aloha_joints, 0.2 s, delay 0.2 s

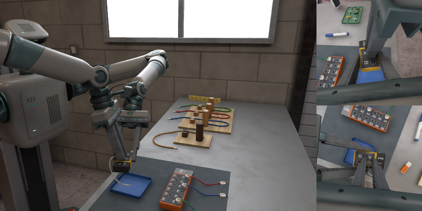R joints 134 22 -126 111 -69 56 52, 591 -77 152, 25 8 -97, 38 -92 2, 16. L joints 108 32 -106 117 82 -32 26, 592 -61 132, 28 -69 -67, -93 -38 0, 49. Torso joints 598. Camera 1036 -621 550, -46 83 -32, 87 49 -2
[1.889, 0.554, -1.847, 2.034, 1.433, -0.563, 0.445, 0.38, 2.335, 0.388, -2.193, 1.930, -1.197, 0.975, 0.901, 0.12, 0.598]

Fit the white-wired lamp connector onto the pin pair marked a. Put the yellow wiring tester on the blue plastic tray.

[1.887, 0.555, -1.849, 2.035, 1.430, -0.563, 0.447, 0.31, 2.334, 0.391, -2.190, 1.933, -1.196, 0.970, 0.903, 0.24, 0.598]
